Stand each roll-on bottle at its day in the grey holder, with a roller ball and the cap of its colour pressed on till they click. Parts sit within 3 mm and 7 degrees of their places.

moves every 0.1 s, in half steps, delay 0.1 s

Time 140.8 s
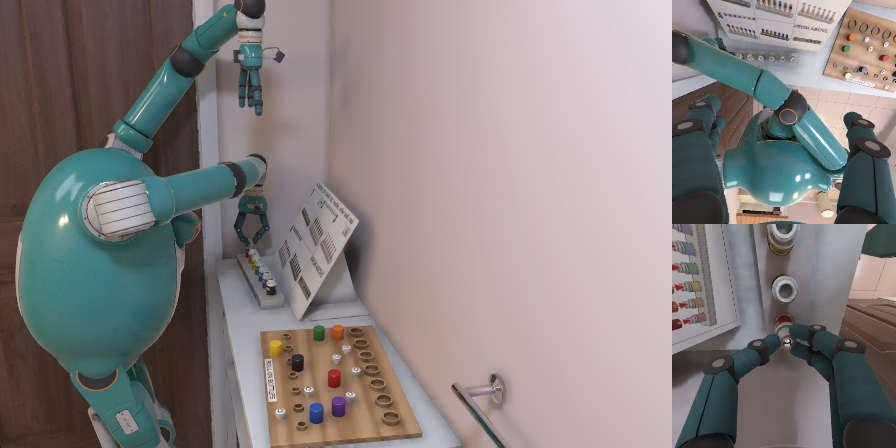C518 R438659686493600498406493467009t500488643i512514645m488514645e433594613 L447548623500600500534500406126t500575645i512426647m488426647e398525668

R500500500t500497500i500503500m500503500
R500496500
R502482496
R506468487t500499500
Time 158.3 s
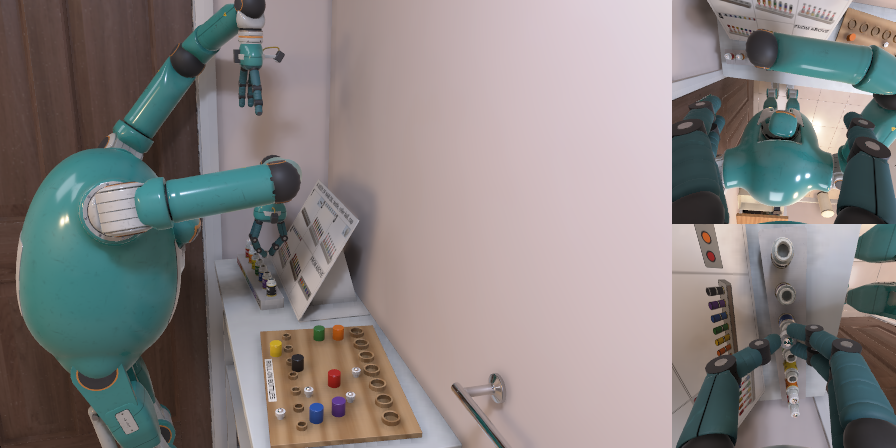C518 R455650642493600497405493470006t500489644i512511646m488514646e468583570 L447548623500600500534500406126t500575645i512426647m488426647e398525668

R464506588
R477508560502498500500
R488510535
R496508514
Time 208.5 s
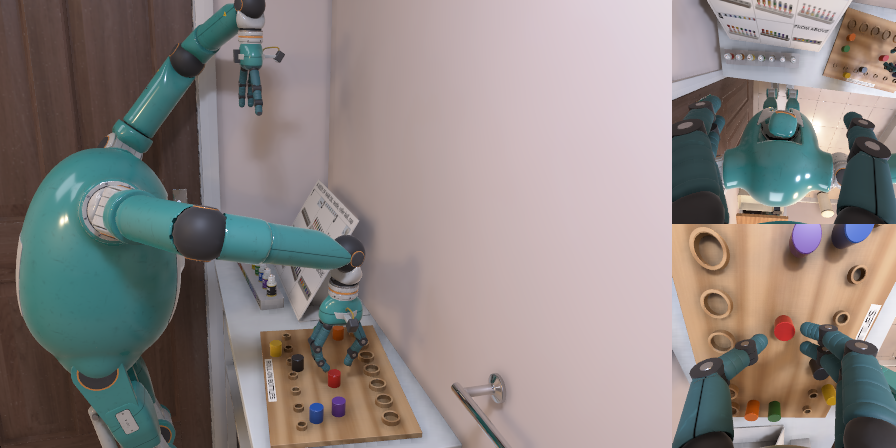C518 R503663516494600498406494467034t500474645i512525647m488525647e446583482 L447548623500600500534500406126t500575645i512426647m488426647e398525668

R500530500t500503500i500497500m500497500
R500526500t500506499i500495499m500495499
R500518500t500503500i500497500m500498500
Rt500507498i500494498m500495498
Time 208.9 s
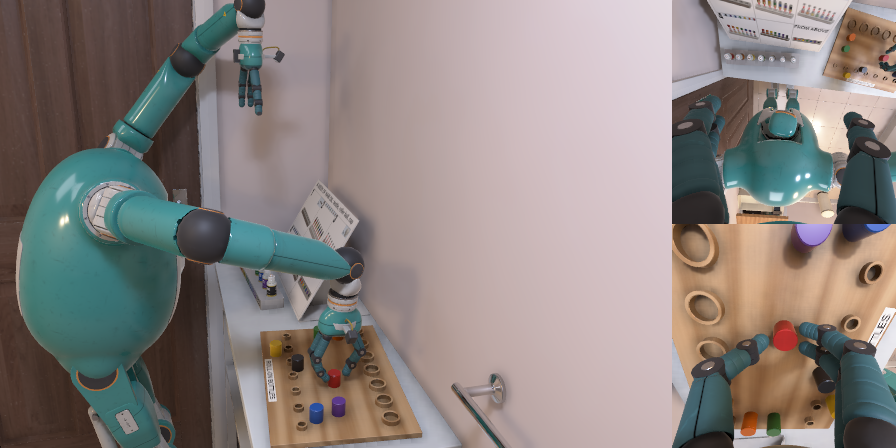C518 R503670517494600498406494467028t500477645i512522646m488522646e447585483 L447548623500600500534500406126t500575645i512426647m488426647e398525668

Rt500499500i500501500m500500501
R500500500t500502501i500497501m500497501
Rt500502501i500497501m500497501
Ri500495500m500495500
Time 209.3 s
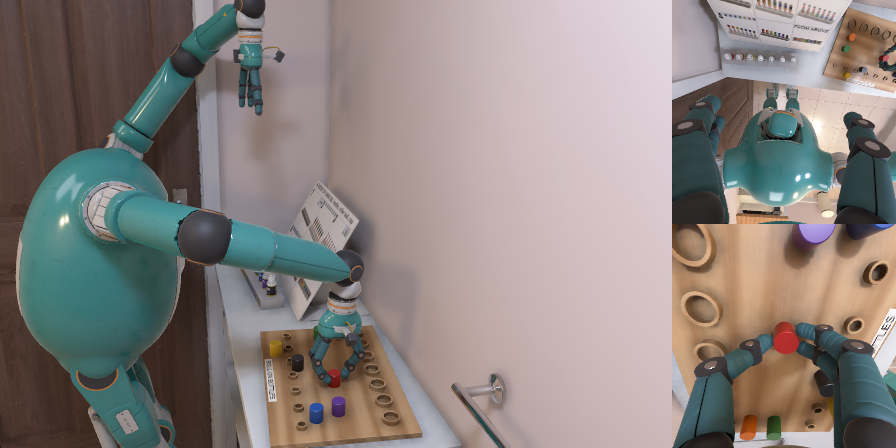C518 R503670517494600498406494467025t500479645i512521646m488521647e447585483 L447548623500600500534500406126t500575645i512426647m488426647e398525668

Ri500494500m500494500
Rt500505499i500496499m500496499
Rt500514495i500490496m500491496
Rt500522490i500484493m500485493
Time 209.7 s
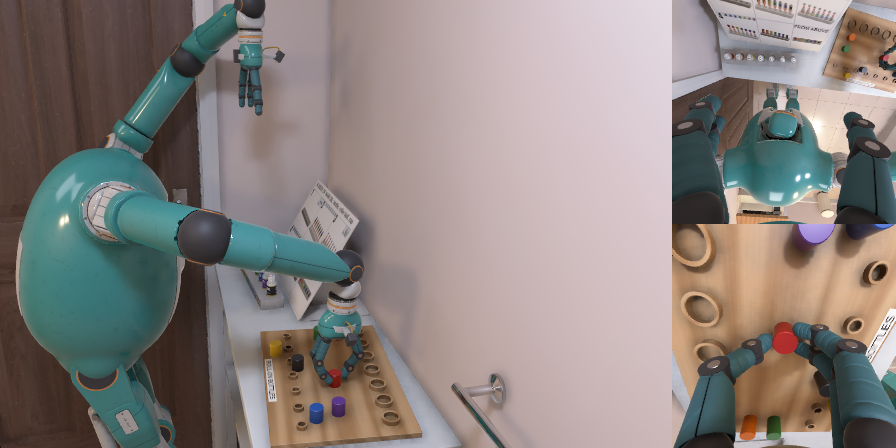C518 R503670517494600498406494467020t500480646i512517647m488517647e447585483 L447548623500600500534500406126t500575645i512426647m488426647e398525668

R500498500t500523489i500483493m500484493
R500482500t500523489i500482493m500483493
R500458504
R494426515
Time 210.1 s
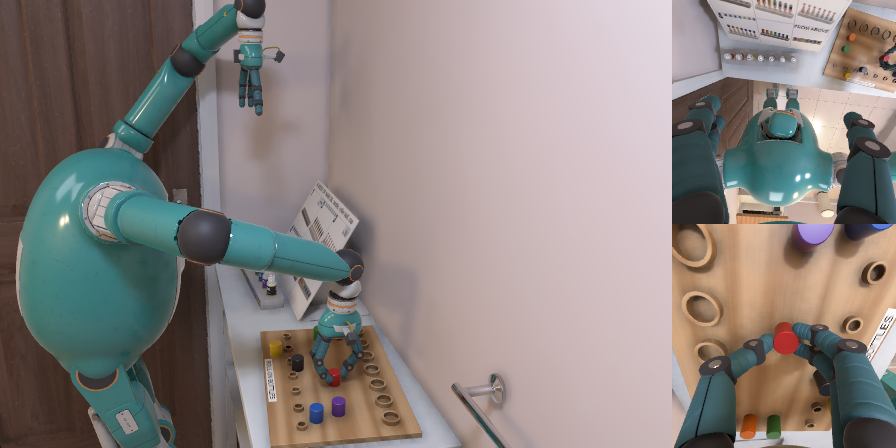C518 R503669517494600498406494467016t500483645i512516647m488516646e447585483 L447548623500600500534500406126t500575645i512426647m488426647e398525668

R486404535
R472414565
R463440592
R457470612
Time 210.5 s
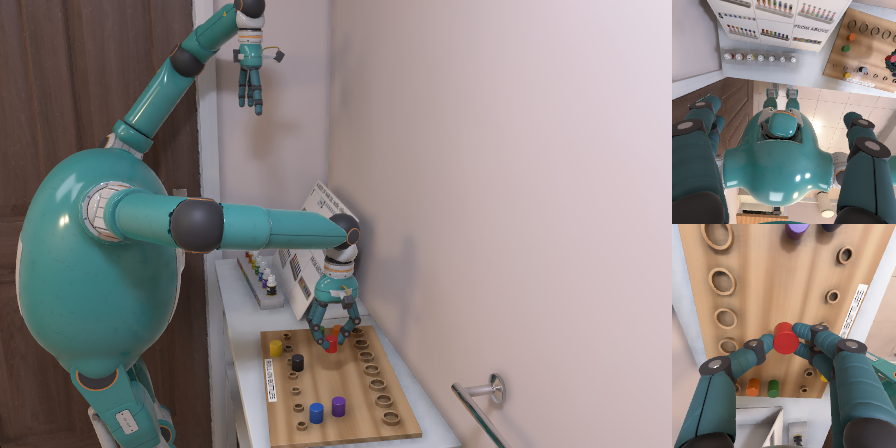C518 R500652525495600498406495467016t500483645i512516647m488516646e445579482 L447548623500600500534500406126t500575645i512426647m488426647e398525668

R454488618
R452498617500500502500e547502550
R452498617
R450498619
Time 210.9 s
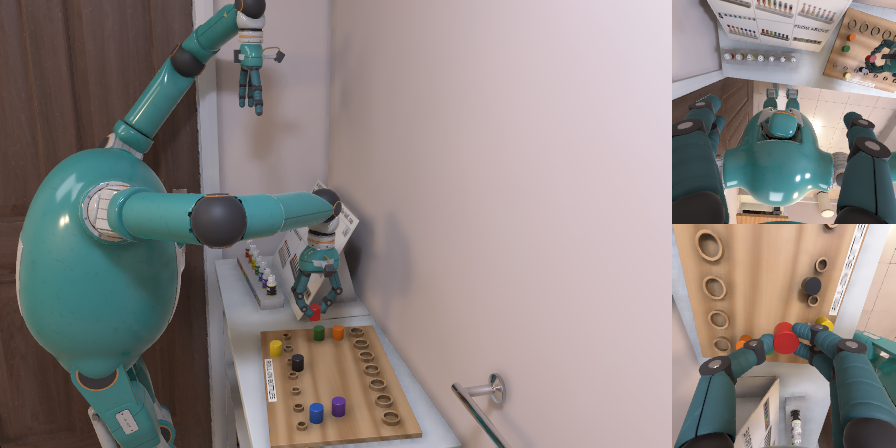C518 R491648549494600498406494467016t500483645i512516647m488516646e453579490 L447548623500600500534500406126t500575645i512426647m488426647e398525668

R450500619
R452502617
R454500618500500500500
R454500618e543504602
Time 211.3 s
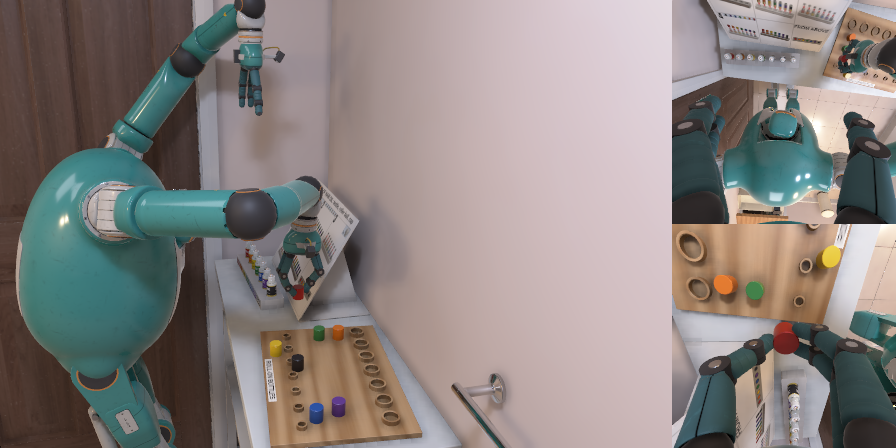C518 R481648575494600498406494467016t500483645i512516647m488516646e464581506 L447548623500600500534500406126t500575645i512426647m488426647e398525668

R452498619e536500607
R452500619e527504612
R452500617e519506615
R454500618e511504618
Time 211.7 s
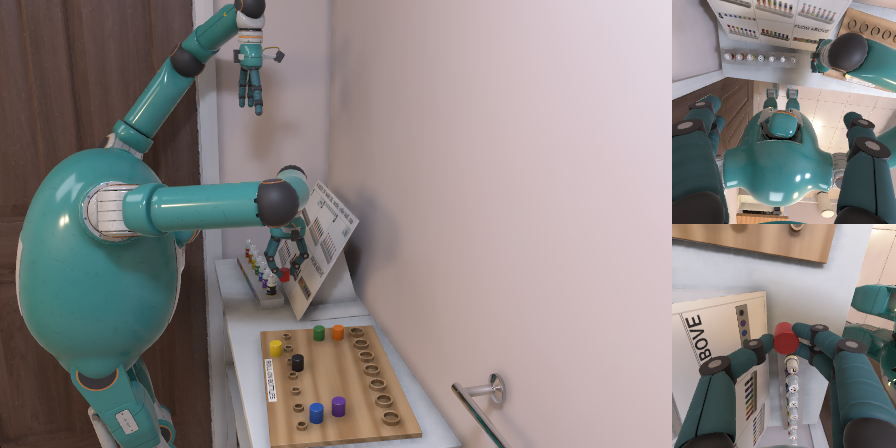C518 R470648601494600497406494467016t500483645i512516647m488516646e472582529 L447548623500600500534500406126t500575645i512426647m488426647e398525668

R452502617
R452500619
R454498620
R452500619
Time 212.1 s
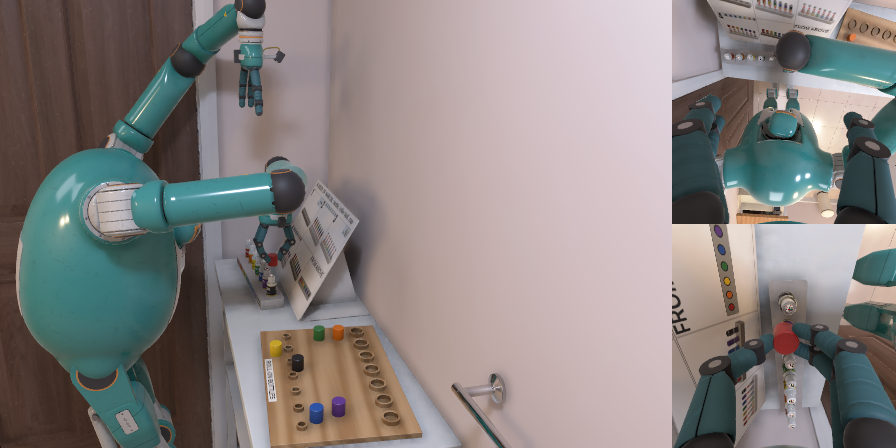C518 R460648627494600497406493467016t500483645i512516647m488516646e472583555 L447548623500600500534500406126t500575645i512426647m488426647e398525668

R452500619
R454500620
R454500620
R454502618
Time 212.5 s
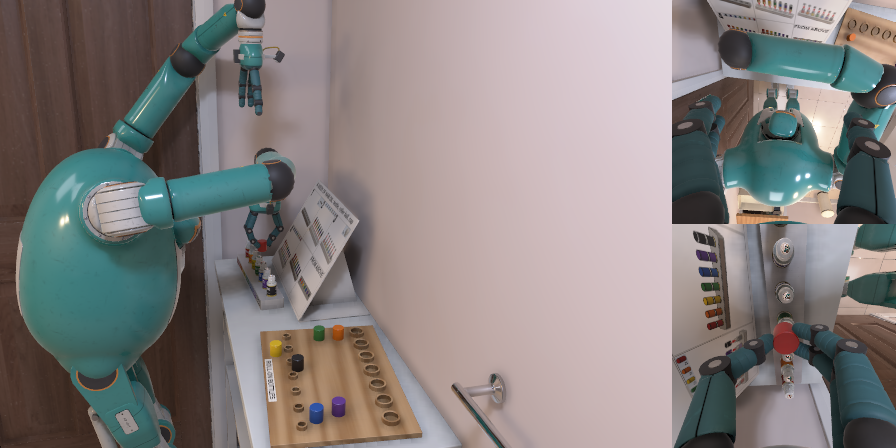C518 R449648656494600497406493467016t500483645i512516647m488516646e460585588 L447548623500600500534500406126t500575645i512426647m488426647e398525668

R454502616
R460502602
R468506583
R481508556
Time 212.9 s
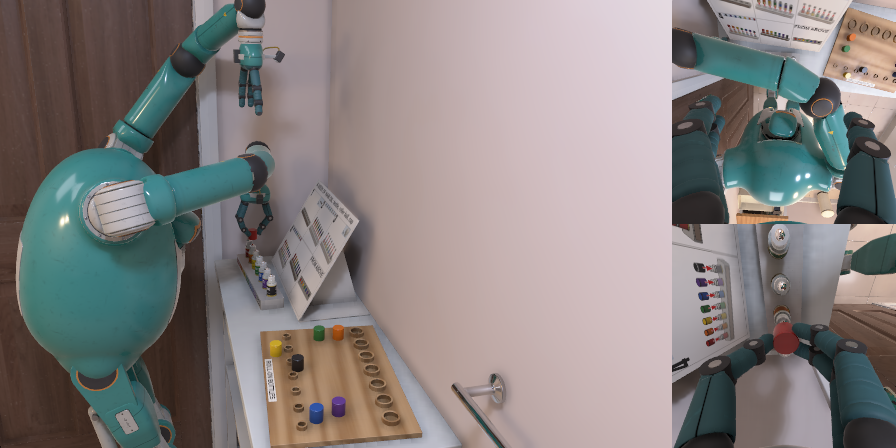C518 R440648679493600497406493467016t500483645i512516647m488516646e440588608 L447548623500600500534500406126t500575645i512426647m488426647e398525668

R490510531
R498506514
hold
hold
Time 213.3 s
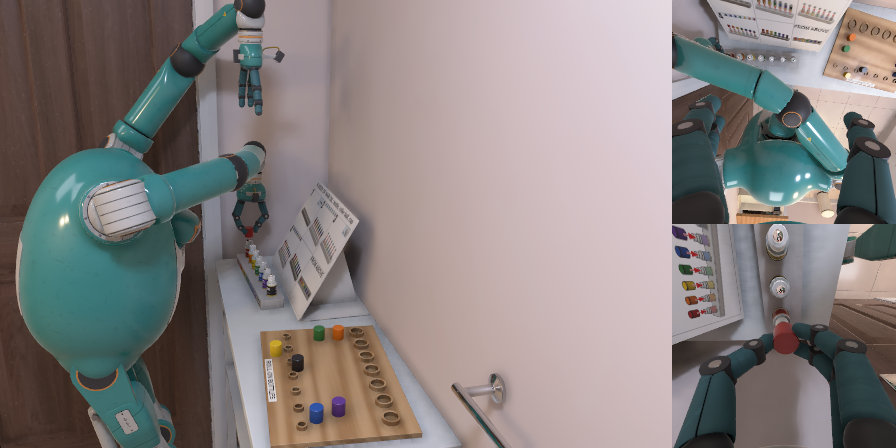C518 R438650685494600498406493467016t500483645i512516647m488516646e434589613 L447548623500600500534500406126t500575645i512426647m488426647e398525668

hold
Ri500481492m500484494
R500502500
R500508500
R500516500
R500522500
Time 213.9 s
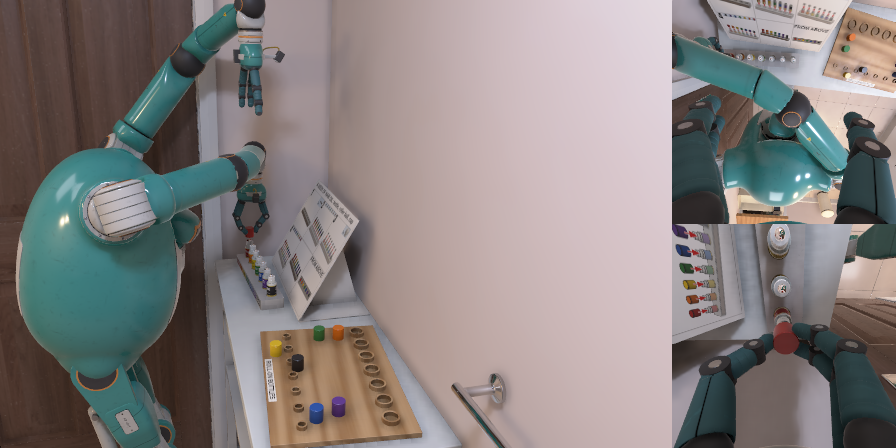C518 R438650685494600498406494467016t500483645i512516647m488516646e434589612 L447548623500600500534500406126t500575645i512426647m488426647e398525668

R500524500
R500526500
R500526500
R500522500
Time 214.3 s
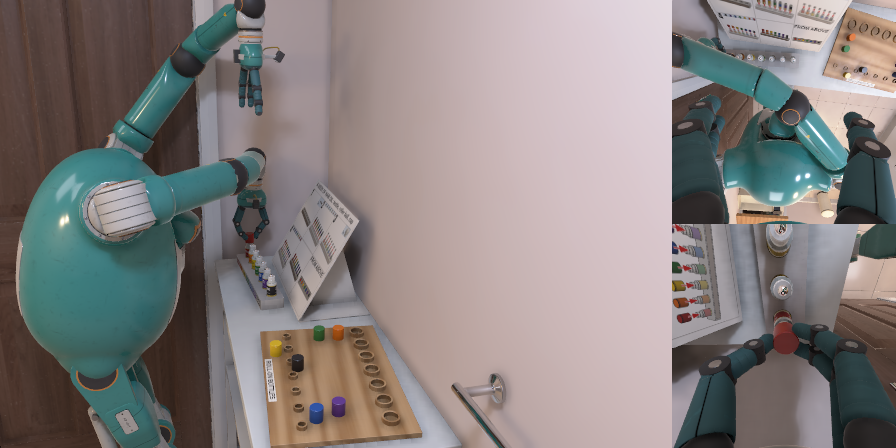C518 R438655685494600498406494467016t500483645i512516647m488516646e434592613 L447548623500600500534500406126t500575645i512426647m488426647e398525668

R502516500
R500514500
R500516500
hold
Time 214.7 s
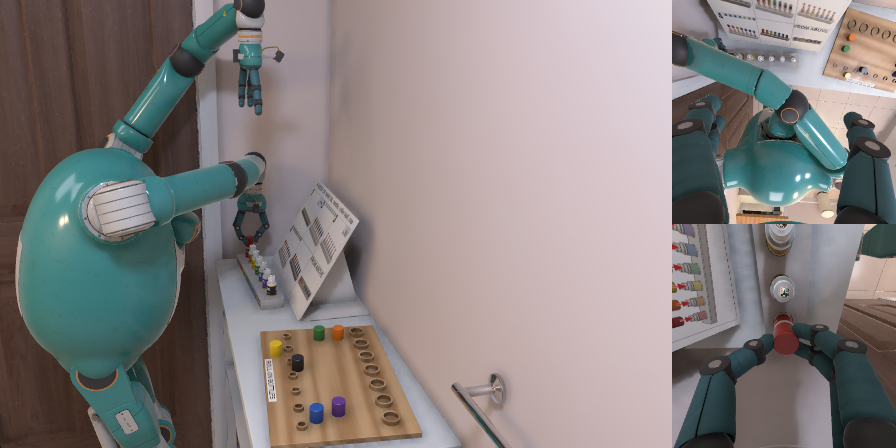C518 R438658685494600498406494467016t500483644i512516646m488516646e433594613 L446548623500600500534500406126t500575645i512426647m488426647e398525668

hold
hold
R500508500t500516494i500485495m500487496
R500504500t500506498i500495499m500496499
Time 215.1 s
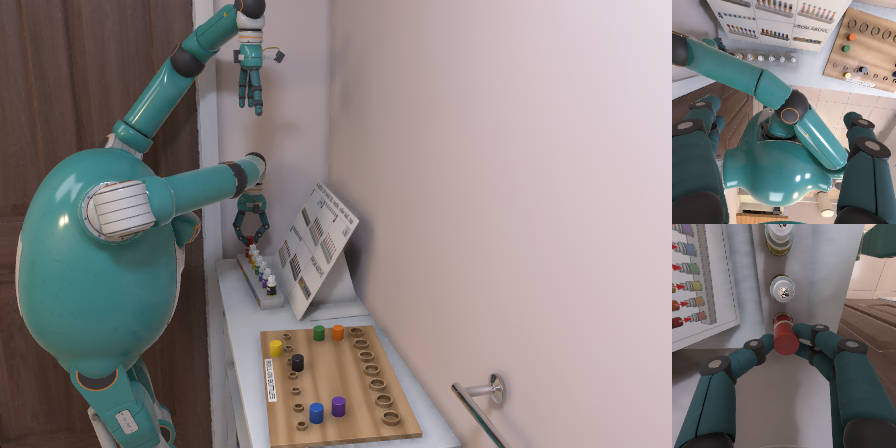C518 R438658685494600498406494467016t500483644i512517646m488516646e433594613 L447548623500600500534500406126t500575645i512426647m488426647e398525668

R500504500t500499500i500501500m500501500
R500502500t500498500i500502500m500502500
R500500500t500497500i500503500m500503500
R502496500t500496500i500504500m500504500
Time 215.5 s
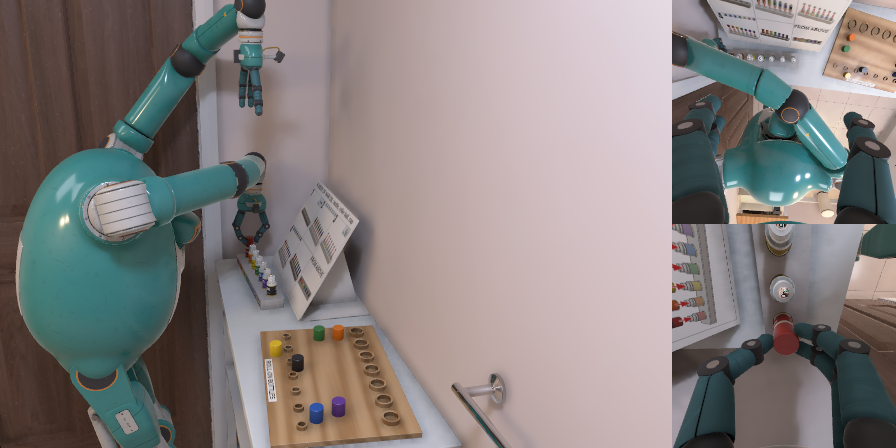C518 R438658685494600498406494467022t500480645i512519647m488519646e434594613 L447548623500600500534500406126t500575645i512426647m488426647e398525668

R502482496t500493500i500506500m500507500
R505468489t500495501m500505500
R517468462500496500500
R528478433500492500500i500501500
